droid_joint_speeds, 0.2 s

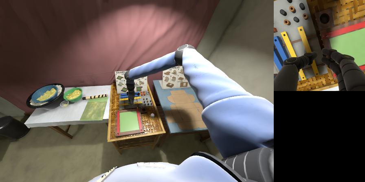R joints 89 18 -121 89 -61 1 1, 761 -62 110, -4 -3 -100, -94 35 3, 12, tips 0 -18 177, 15 16 178, -15 17 178. Torso joints 871. Base. Camera 139 -17 934, 69 -11 -72, -16 -99 0

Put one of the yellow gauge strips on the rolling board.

[0.06, -0.12, -0.14, -0.19, 0.18, 0.11, -0.74, 0.92, 0.000, 0.000, 0.000, 0.000, 0.000, 0.000, 0.000, 0.000, 0.000, 0.000, 0.000, 0.000, 0.00]
